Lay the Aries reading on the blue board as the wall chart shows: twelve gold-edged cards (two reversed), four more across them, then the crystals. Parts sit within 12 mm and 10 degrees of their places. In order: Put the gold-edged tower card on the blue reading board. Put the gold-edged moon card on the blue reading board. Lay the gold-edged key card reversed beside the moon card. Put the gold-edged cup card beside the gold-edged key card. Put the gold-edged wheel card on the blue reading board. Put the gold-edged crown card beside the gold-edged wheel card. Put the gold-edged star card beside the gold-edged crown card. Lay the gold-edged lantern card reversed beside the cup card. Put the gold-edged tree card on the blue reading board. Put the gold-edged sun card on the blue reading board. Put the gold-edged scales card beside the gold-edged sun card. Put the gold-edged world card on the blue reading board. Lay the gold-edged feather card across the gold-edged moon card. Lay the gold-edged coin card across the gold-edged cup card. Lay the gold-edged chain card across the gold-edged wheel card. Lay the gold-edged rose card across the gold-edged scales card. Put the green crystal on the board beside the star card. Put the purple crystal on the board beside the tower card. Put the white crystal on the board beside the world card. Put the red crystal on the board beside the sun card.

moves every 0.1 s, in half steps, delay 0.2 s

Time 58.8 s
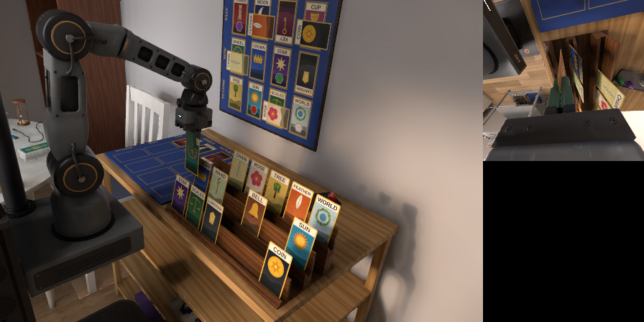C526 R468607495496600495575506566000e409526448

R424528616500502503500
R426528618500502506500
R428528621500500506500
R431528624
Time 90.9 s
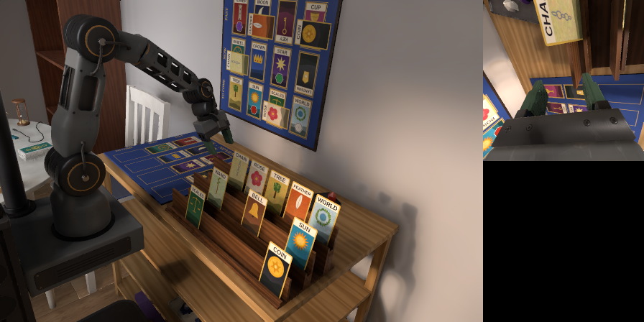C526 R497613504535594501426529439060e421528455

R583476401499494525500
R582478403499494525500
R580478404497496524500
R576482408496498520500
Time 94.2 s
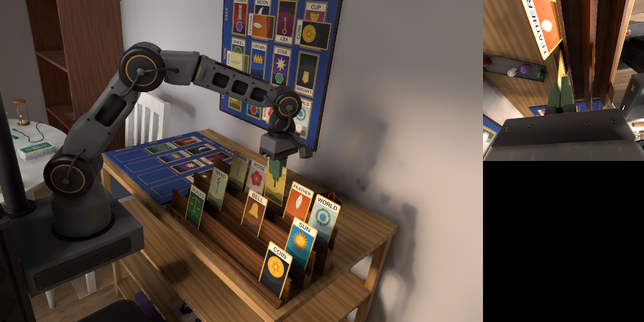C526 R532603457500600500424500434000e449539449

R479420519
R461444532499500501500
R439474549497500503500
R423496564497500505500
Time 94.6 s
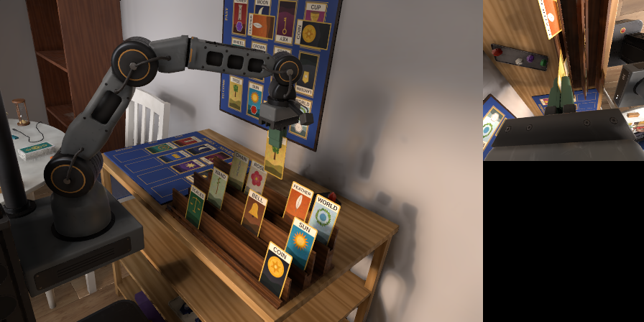C526 R528587461500600499424500434000e444536449

R407512576497500505500
R399520582497500505500
R392524586495500507500
R393524588495500507500
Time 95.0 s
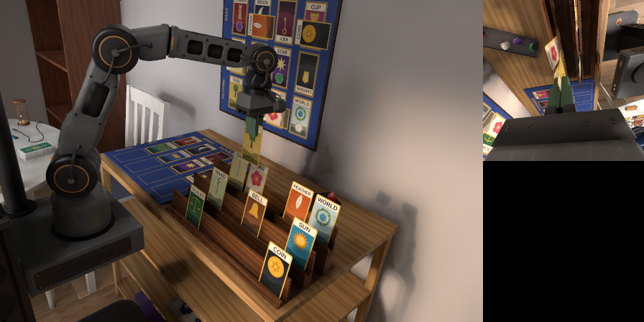C526 R510588476497600497425496435000e430530452

R395526586495500507500
R393528588494500508500
R395532586494500508500
R396536585494500508500
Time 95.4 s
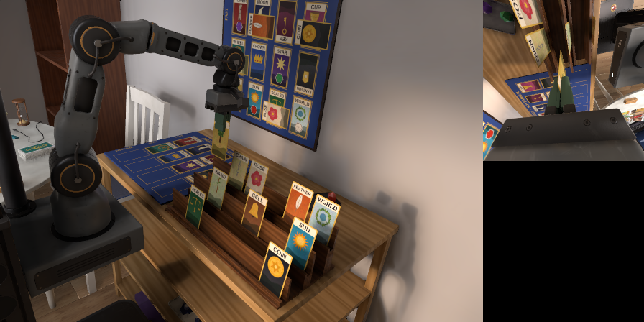C526 R487593494493599492425489435000e420528453

R396540585495500510500
R395542586495500510500
R395544586495500510500
R396544585494502508500
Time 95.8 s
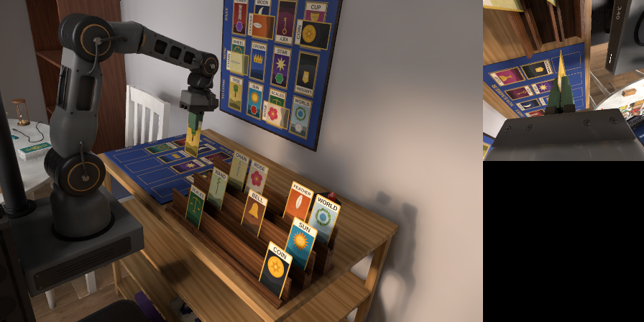C526 R466601511487598488426482435000e417528457

R398542586494502508500
R398542586494500508500
R396542585497500508500
R396544585497500508500
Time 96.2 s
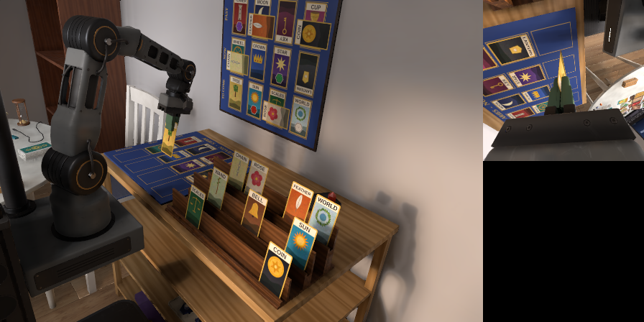C526 R444609528482597483427475437000e416530467

R396544588497500508500
R395544589495500507500
R396544588495500507500
R398542586495502507500
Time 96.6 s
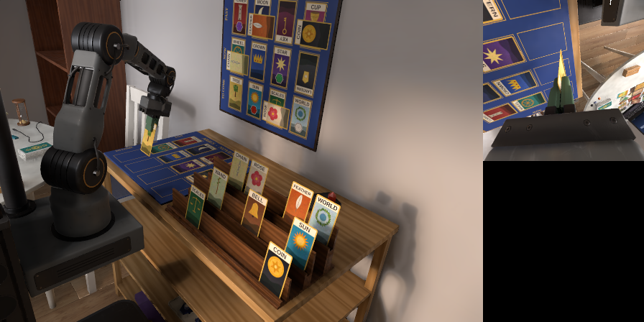C526 R423618546478595480428470438000e414536481

R403544581498502507500
R412544573500500506500
R432548559
R449552545500500503500
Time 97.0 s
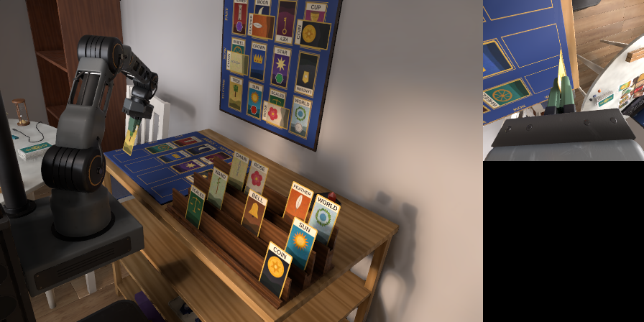C526 R403627562474594477429466439000e409546496

R469548528
R484538515
R494520508
hold
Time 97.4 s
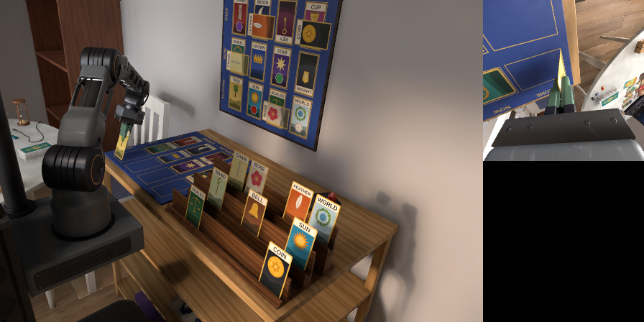C526 R395636568473593476429464439000e406553503

hold
R500502500
R500502500500502500540
R501502501498502504540
R504502502497500505540
R507502505495500507540
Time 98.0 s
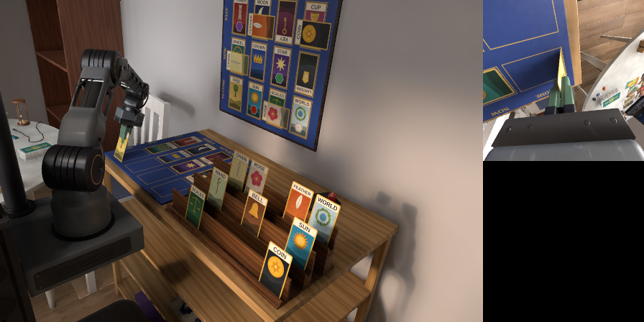C526 R395637569473593476429464439000e406554504

R507502505494500508540
R508502506496500504540
R509502508499500501540
R512504511500500500540
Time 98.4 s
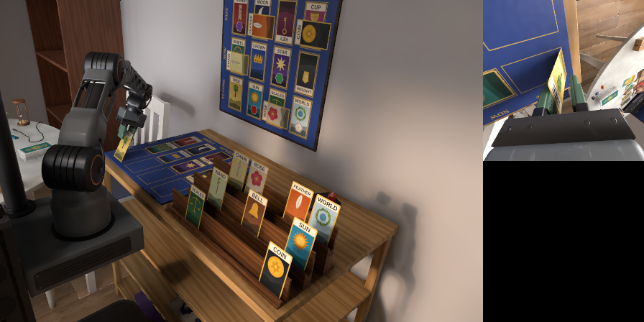C526 R396638570468591473431458441033e407557506

R515508514500500500540
R518514514500500500539
R518518514
R516522515
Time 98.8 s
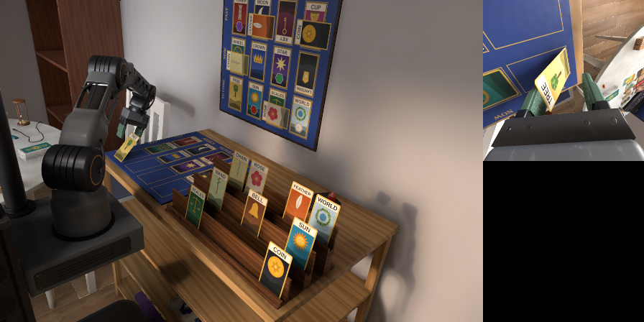C526 R399639572468591472431458441069e409560508

R515526514
R513530512
R514532509
R511520509
